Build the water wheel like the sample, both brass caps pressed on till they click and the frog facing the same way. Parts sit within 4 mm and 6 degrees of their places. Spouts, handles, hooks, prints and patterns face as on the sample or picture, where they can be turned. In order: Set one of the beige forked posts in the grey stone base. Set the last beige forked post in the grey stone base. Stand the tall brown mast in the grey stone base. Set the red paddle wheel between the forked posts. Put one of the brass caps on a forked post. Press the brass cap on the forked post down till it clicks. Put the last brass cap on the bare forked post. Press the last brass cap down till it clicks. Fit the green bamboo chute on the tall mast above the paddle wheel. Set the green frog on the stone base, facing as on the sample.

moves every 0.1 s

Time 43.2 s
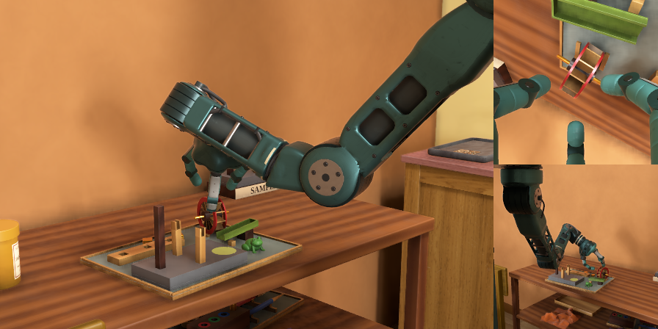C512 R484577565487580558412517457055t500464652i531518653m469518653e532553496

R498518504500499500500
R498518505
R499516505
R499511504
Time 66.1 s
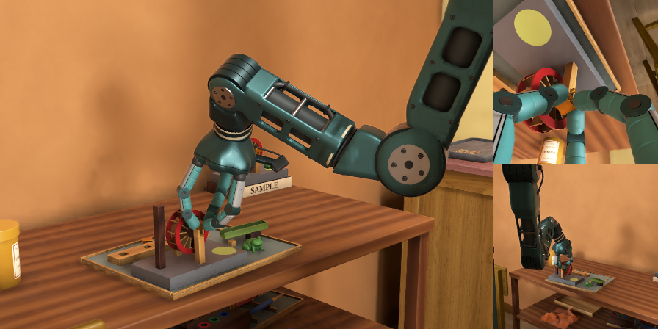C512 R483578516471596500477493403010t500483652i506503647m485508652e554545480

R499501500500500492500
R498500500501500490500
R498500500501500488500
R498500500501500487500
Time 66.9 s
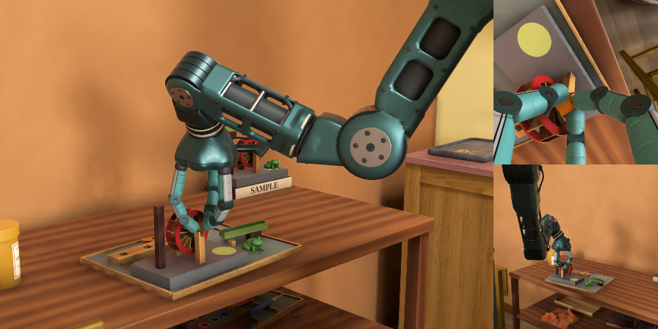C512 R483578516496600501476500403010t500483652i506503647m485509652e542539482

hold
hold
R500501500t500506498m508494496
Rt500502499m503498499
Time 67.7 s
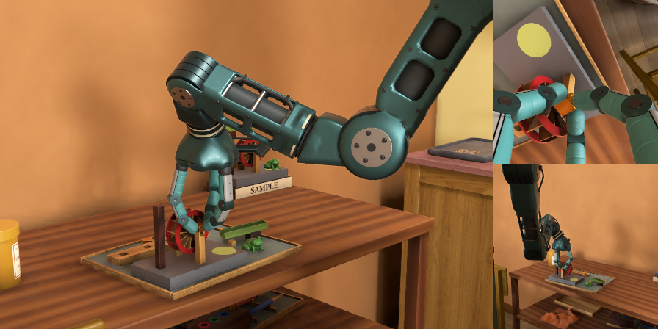C512 R483578516495600501476500403014t500481652i506504647m483510652e542540482

Rt500497499i503502500
Rt500498500
Ri505503502
Ri507504504
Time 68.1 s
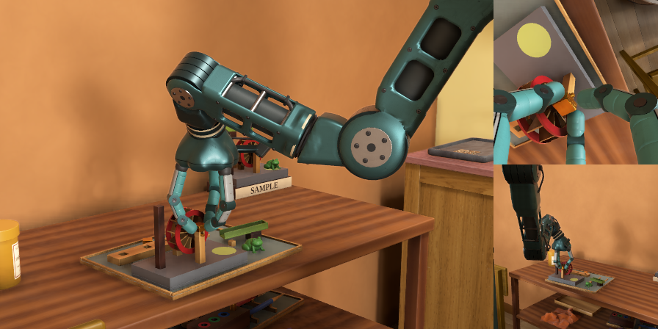C512 R483578516495600501476500403019t500478652i510506648m482510653e542540482

Ri508504504m499500500
Ri506504503
hold
hold
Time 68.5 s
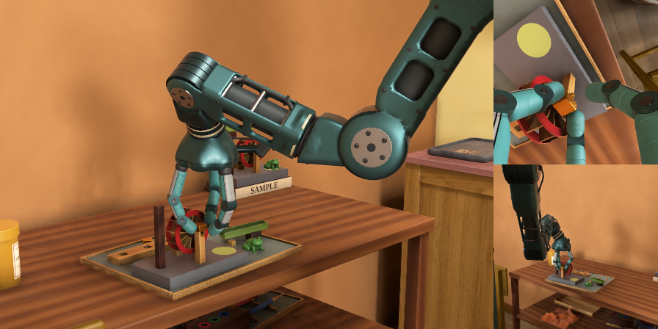C512 R483578516495600501476500403025t500478652i517510652m481511653e542540482

R500492500i502501501
R500484500t500503500i498499500m503499500
R499486501500500499500t500505500i496498500m504497500
R499493502t500505500
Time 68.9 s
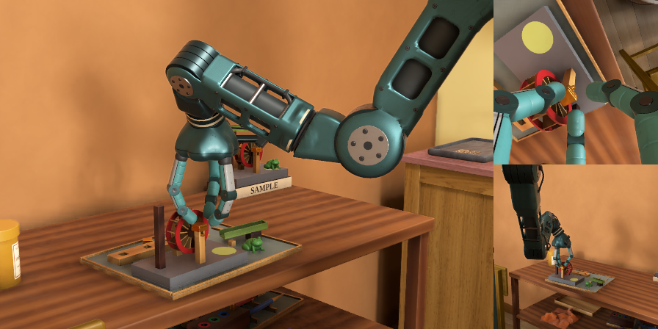C512 R483574516496600501476500403022t500481652i517510652m483510653e541539482

R498498503499500498500t500505500i496498500m505497500
R498499503t500505500i496498500m505497500
R498499503499500498500t500505500i496498500m505497500
Rt500505500i496498500m505497500
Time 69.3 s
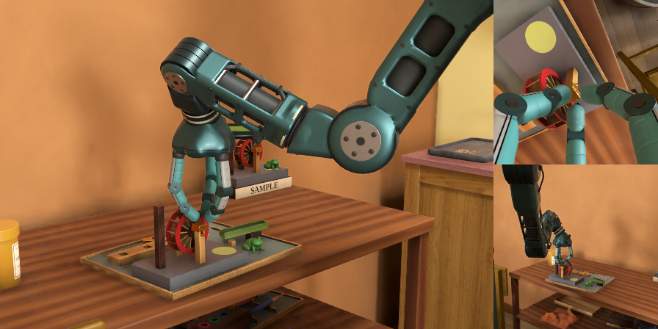C512 R482573517498600500476500403010t500487653i512507652m488507653e539537483

R498500502500500499500t500505500i496498500m505497500
R499501502500500499500t500505500i496498500m505497500
R499502502499500499500t500505500i496497500m505497500
Rt500505500i496497500m504498499
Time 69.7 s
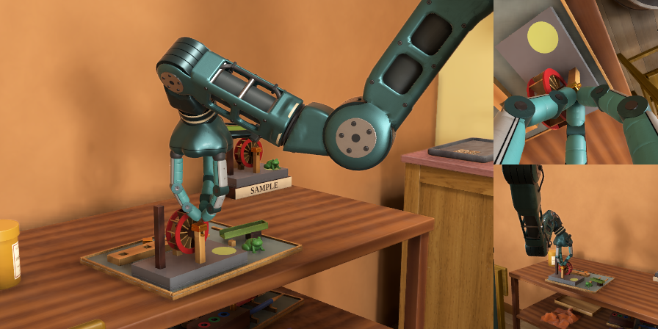C512 R482573518500600500476499403001t500492653i509505653m493504654e538537484

R500503501i495497500
R500504500t500505497i494497497m508496496
R499504499t500506497m507496496
R498503498i495497497m507496497
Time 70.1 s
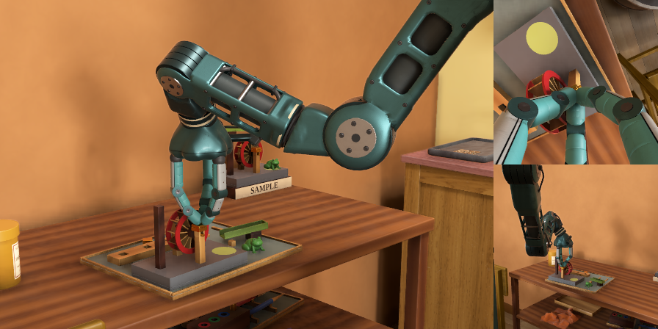C512 R481575518500600499476499403000t500493653i507504653m493504654e538537484

R499505498i494497496m507496496
R500509498t500511495i488493493m513493492
R501512498t500521487i475486481m526485480
R502515498t500530478i466480468m536479466
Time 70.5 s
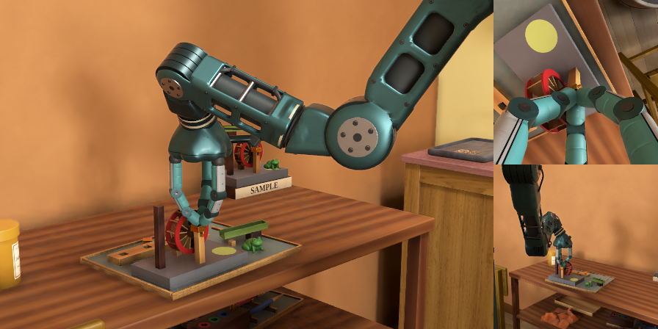C512 R481575517499600500476500403000t500494653i506504653m494503653e538537483

R502515499t500531478i465480467m536479466
R501514499t500530479
hold
hold
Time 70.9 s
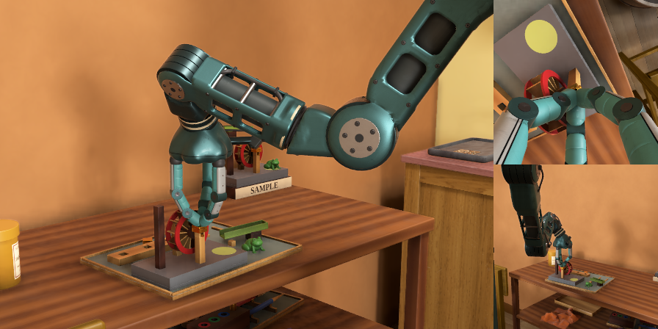C512 R481576517498600500476500403000t500495652i506503652m495503652e538537483

hold
hold
R501507499
R500499500t500529479i467481468m535480467
